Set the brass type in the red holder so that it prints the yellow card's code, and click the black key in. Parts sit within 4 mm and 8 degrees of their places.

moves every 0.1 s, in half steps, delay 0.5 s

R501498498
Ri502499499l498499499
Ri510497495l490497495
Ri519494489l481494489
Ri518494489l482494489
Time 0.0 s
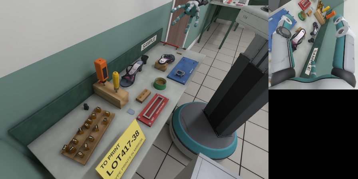C545 R583577488442550436425497566158t500410647i585472647m553573647r447573647l415472647e640457483

Ri516495489l484495489
Ri512496491l488496491
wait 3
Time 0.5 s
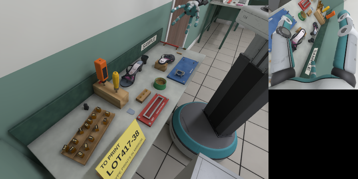C545 R583577488442550436425497566158t500410647i598468640m553573647r447573647l402468640e640457483

B503502501
B509506503
B518512505
B528519507
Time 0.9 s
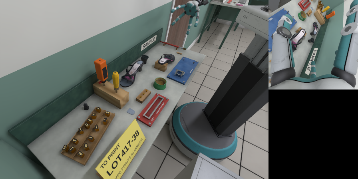C545 R583577488442550436425497566158t500410647i613463629m553573647r447573647l387463629e640457483

B536525510
B541529512
B546532513
B549534514
B551535515
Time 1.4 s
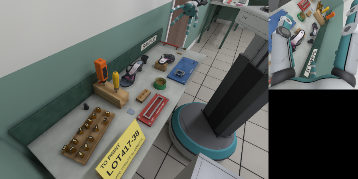C545 R579577484442550435424497565158t500410647i613463629m553573647r447573647l387463629e636457480

B551535515
B550534514
B546532513
B541529512
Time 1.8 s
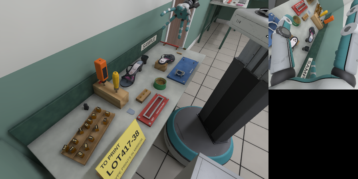C545 R560577465445550433422497563158t500410647i613463629m553573647r447573647l387463629e618457464

B535525511
B528519508
B520513505
B511507503
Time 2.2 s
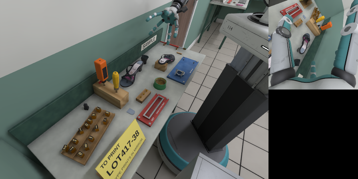C545 R537577442448550431419497559158t500410647i613463629m553573647r447573647l387463629e595457442

hold
hold
hold
hold
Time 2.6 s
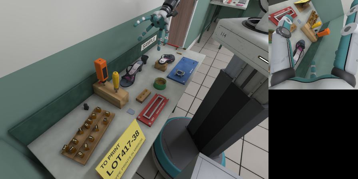C545 R522577423450550429417497556158t500410647i613463629m553573647r447573647l387463629e580457427

R498500496
hold
hold
hold
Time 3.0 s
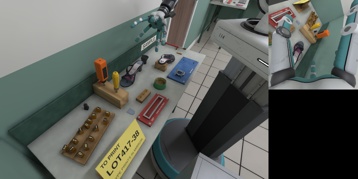C545 R520577421451550429417497556158t500410647i613463629m553573647r447573647l387463629e578457424

R501498496t500501500m499499500r501499500
R501498490501496499500t500505500m497496500r503496500
R502498480504492496500t500508500m495494500r505494500
R501498466507488493500t500510500m494492500r506492500
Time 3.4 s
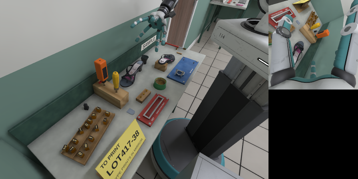C545 R520577421451550429417497556158t500410647i613463629m553573647r447573647l387463629e578457424

R503498452509480490500t500510500m494492500r506492500
R504498445513476488500t500508500m494491500r506491500
R507498444513476488500t500506500m494491500r506491500
R508496446515476489500t500505500m494491500r506491500
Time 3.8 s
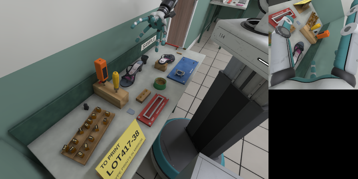C545 R520577420453551428416498554157t500413647i613463629m551570647r449570647l387463629e577457424

R511496448516474488500t500506500m494491500r506491500
R511498451518474489500t500507500m494491500r506491500
R512498454518476492500t500508500m493491500r507491500
R513496455517476493500t500508500m493491500r507491500
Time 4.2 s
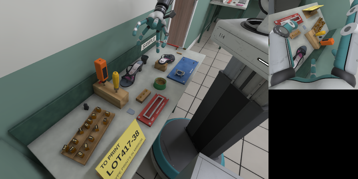C545 R521578409468560427409501541132t500425647i613463629m543560647r457560647l387463629e575453417

R513494458517476493500t500508500m493491500r507491500
R512494462518476495500t500508500m493491500r507491500
R512494465520476496500t500508500m493490500r507490500
R514494467520478496500t500509500m493490500r507490500
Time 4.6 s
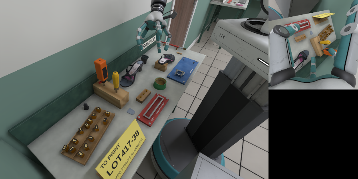C545 R524578398487572431403505523110t500433647i613463629m536549647r464549647l387463629e572448406

R511494470520478499500t500510500m493490500r507490500
R510492471518476500500t500511500m493490500r507490500
R508492473519476503500t500511499m493490499r507490499
R508492473519478503500t500511499m496495499r504495499
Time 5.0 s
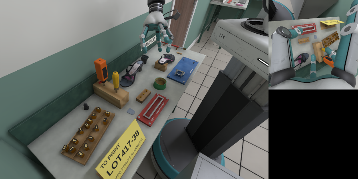C545 R526577390503581441400507505085t500443647i613463629m528538647r472538647l387463629e573443397

R508490473519478503500t500511500m496495500r504495500
R506490476519478506500t500511500m497496500r503496500
R503490476517478508500t500511500m498497500r502497500
R503488476517478508500t500503499m497496499r503496499
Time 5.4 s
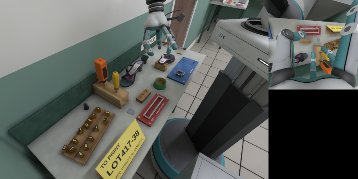C545 R529576383512589455401508489058t500455647i613463629m520527647r480527647l387463629e575439387

R503486476516478509500t500508496i497501502m494492496r506492496l503501502
R500486476515478511500t500502500i500501500m501500500r499500500l500501500
R499486475515478511500t500502500m500499500r500499500
R497486473513478512500t500505498i497501503m498497498r502497498l503501503
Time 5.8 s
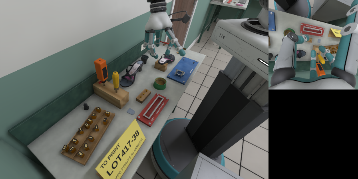C545 R530575378515595472404507473039t500469647i613463629m515521647r485521647l387463629e580435379

R499486475512478513500t500499501i501499499m501503501r499503501l499499499
R499486475512480513500t500500501m500501500r500501500
R499486477509484511500t500502499i498500502m499499499r501499499l502500502
R498488482506488508500t500499501i501500499m502502501r498502501l499500499
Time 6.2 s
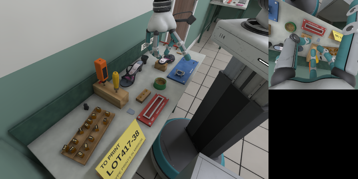C545 R530572372512598486410505457028t500476645i611464630m512517645r488517645l389464630e586433373

R498494490503492505500t500499501i501500499l499500499
R500498497
R501498501500498500500i503499497l497499497
hold
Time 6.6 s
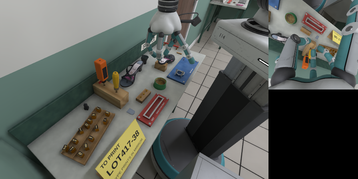C545 R529569366503600497417501444029t500476646i612464630m512517645r488517645l388464630e593431369

hold
hold
hold
hold
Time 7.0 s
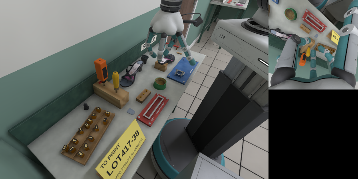C545 R528568364500600500420500440032t500476646i610464632m514519646r486519646l390464632e596430368

hold
hold
R502498504
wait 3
R501502501
R501510501e503512500
R501524501e503526500
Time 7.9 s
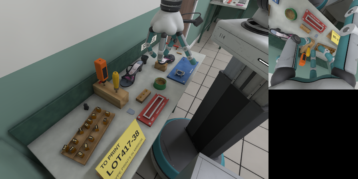C545 R528568364500600500421500439032t500476646i611464631m514519646r486519646l389464630e597430368

R501534501e503536500
R501544501e497540500
R501552501e490544499
R500548503e494542500
R500540503e501540501
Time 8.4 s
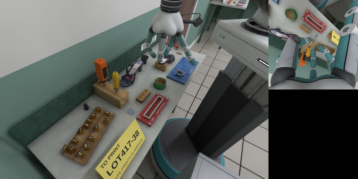C545 R528569365500600500421500439032t500476646i611464630m514519646r486519646l388464630e596431368

R501536501e503540500
R501538501e503540500
R501542501e500542500
R501542501e500542500
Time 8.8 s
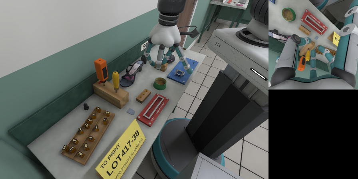C545 R528579364500600500421500439032t500476646i611464630m514519646r486519646l388464630e595440368

R501538501e503540500
R500538503e503540500
R500540503e500542500
R501540501e500542500
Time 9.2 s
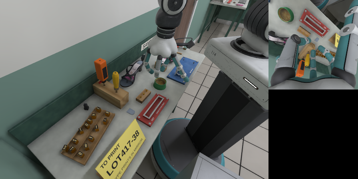C545 R528588364500600500421500439032t500476646i611464630m514519646r486519646l388464630e595449368

R501538501e503540500
R501534501e507540501
R501522501e513534501
R501508501
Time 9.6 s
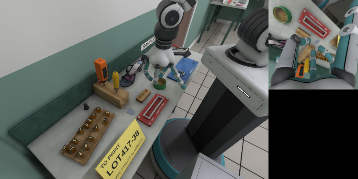C545 R528598365500600500421500439032t500476646i611464630m514519646r486519646l388464630e595459368

hold
hold
hold
hold
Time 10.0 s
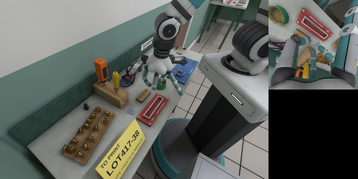C545 R528607365500600500421500439032t500476646i611464630m514519646r486519646l388464630e596468368

hold
hold
hold
B498502500
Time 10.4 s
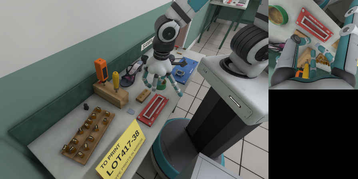C545 R528608364500600500421500439032t500476646i611464630m514519646r486519646l388464630e597470368

B494507500
R501500501 B490511500
B491510500
hold
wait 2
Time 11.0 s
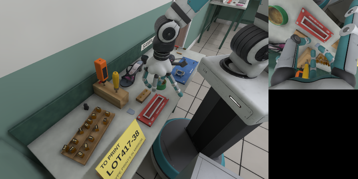C545 R529608364500600500421500439032t500476646i611464630m514519646r486519646l388464630e597470368

R499500501
hold
hold
hold
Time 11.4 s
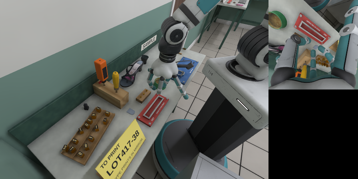C545 R533608361500600500421500439032t500476646i612464630m514519646r486519646l388464630e601470365

hold
R501498501t500501500i501499499m499500500r501500500l499499499
R501496501t500504500m497497500r503497500
R501490501
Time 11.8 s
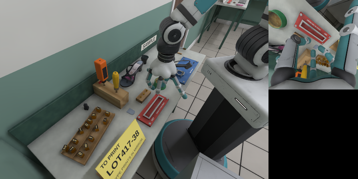C545 R532608362500600500421500439032t500476646i612464630m514519646r486519646l388464630e601470366

R499482501t500504500i501500499m498496500r502496500l499500499
R494472497t500505498m498496498r502496498l500501500
R488464492t500500501m500499500r500499500l499500499
R478458486t500502499m499498499r501498499l499500499
R465454479t500506497i499500501m496495498r504495498l501500500
R447456469500498500500t500501499i502499498m500501500r500501500l498499498
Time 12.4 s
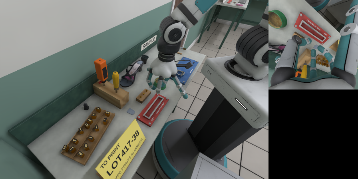C545 R533607362500600500421500439027t500479646i612463630m512517646r488518646l388463630e602470366

R434462460t500503499i501500499m499498499r501498499l498499498
R421470453t500496503i502499498m502503502r498503502l497499498
R414478450500498500500l496499496
R409486448i502499498l497499497
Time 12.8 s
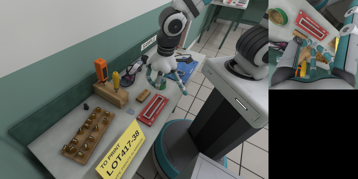C545 R530599360500600500421500439021t500481646i611464631m511515646r489515646l389464631e605469366

R408494450499498501500
R411498455499498501500i501500499
R416498462499498501500
R421500472499498501500
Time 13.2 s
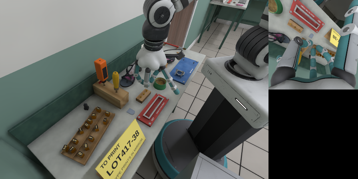C545 R515591351500600500421500438017t500484645i611464631m510513645r490513645l390464632e598471363

R428502479499498501500
R433508485499498501500
R436516491499498501500
R437526495499498501500
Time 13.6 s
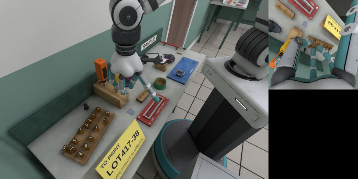C545 R495589339501600501422501437021t500481647i613463629m511515647r489515647l387463629e581477358

R440534498499498501500
R444544503499498501500
R447552509
R454558515501498501500
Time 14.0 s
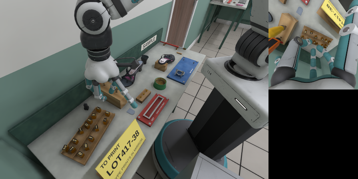C545 R478590334501600500423501436021t500481647i611464631m511515647r489515647l387463629e567485355

R462562522
R473564530
R487564539
R500560545499500501500
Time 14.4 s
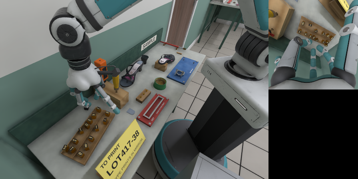C545 R464598332501600500424501435021t500481647i611464631m511515647r489515647l387463629e555495353

R510556546
R518550546
R524542545
R525530541
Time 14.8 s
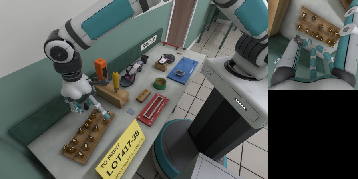C545 R455613337501600501425501434021t500481647i611464631m511515647r489515647l387463629e545507353

R522522533
R517514523
R512506516
R508500509
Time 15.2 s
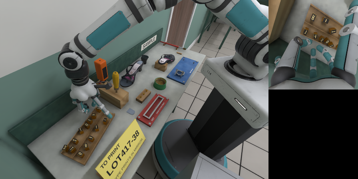C545 R456626347501600500425500434021t500481647i611464631m511515647r489515647l387463629e542510357

R504498504
hold
hold
hold
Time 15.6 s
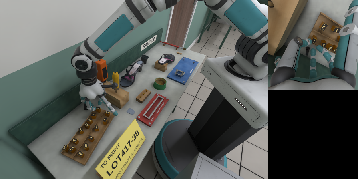C545 R460631354501600500425500434021t500481647i611464631m511515647r489515647l387463629e543509361

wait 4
R501500499
R503502497
R503508497
R501516499
R501520499
R501518499
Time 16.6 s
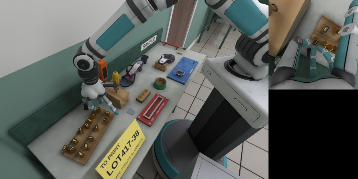C545 R461632355501600500425500434021t500481647i611464631m511515647r489515647l387463629e543509361

R500510500
R501504501
hold
hold
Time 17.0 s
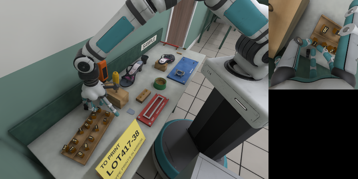C545 R461634354501600500425500434021t500481647i611464631m511515647r489515647l387463629e542510361

hold
Rt500504500m498497500r502497500
Rt500506500m497496500r503496500
Rm497496500r503496500
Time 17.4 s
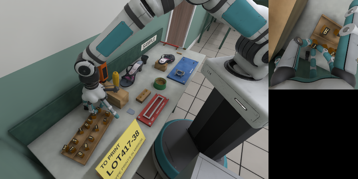C545 R461637354501600500425500434021t500481647i611464631m511515647r489515647l387463629e541512360

Rt500506500m497496500r503496500
Rt500502499m499498499r501499499
Rt500503498i500501500m498497498r502498498l503501503
Ri499501501l505502504
Ri498501502m498498498
Rl503501503
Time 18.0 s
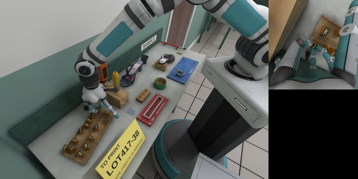C545 R461637354501600500425500434014t500486647i611464631m509513647r491513647l387463629e541512360

Rl503501503
hold
Rl501500501
hold
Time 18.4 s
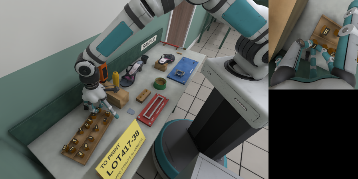C545 R461637354501600500425500434013t500487647i609465633m509512647r491512647l389464631e541512360

R501496501
R501490501
R503484500
R503474500500502500500
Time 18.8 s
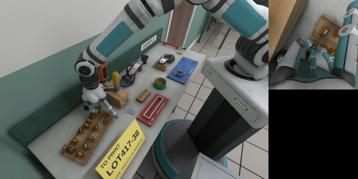C545 R461637354501600500425500434013t500487647i609465633m509512647r491512647l393466635e541512360

R501464499500504500500
R501454493500508500500
R502448489500512500500
R503446481500520500500
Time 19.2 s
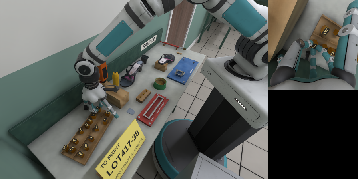C545 R461636354501600500425500434013t500487647i609465633m509512647r491512647l393465634e541511360

R503448476500528500500
R502454467500534500500
R502462462500540500500
R502472459500544500500
